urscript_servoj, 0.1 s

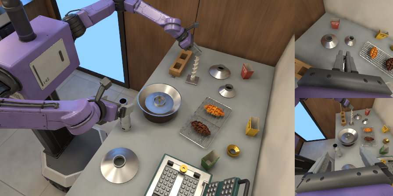R joints 147 40 35 94 21 -70 118, 522 -112 371, 2 79 -61, 100 1 4, 94. L joints 116 70 57 88 54 51 31, 664 492 213, 71 19 -68, 25 -97 0, 11. Torso joints 700. Base. Camera 815 -514 956, -27 60 -75, 91 41 0
servoj([2.5691, 0.6969, 0.6130, 1.6327, 0.3739, -1.2282, 2.0533]) # right
rq_move(0) # right
servoj([2.0297, 1.2197, 0.9940, 1.5322, 0.9486, 0.8853, 0.5484]) # left
rq_move(226) # left
set_torso([0.700])
set_base([0.000, 0.000, 0.0000])

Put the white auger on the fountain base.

servoj([2.5705, 0.6982, 0.6125, 1.6343, 0.3734, -1.2279, 2.0532]) # right
servoj([2.0687, 1.2237, 1.0011, 1.5373, 0.9642, 0.9312, 0.5050]) # left
rq_move(255) # left
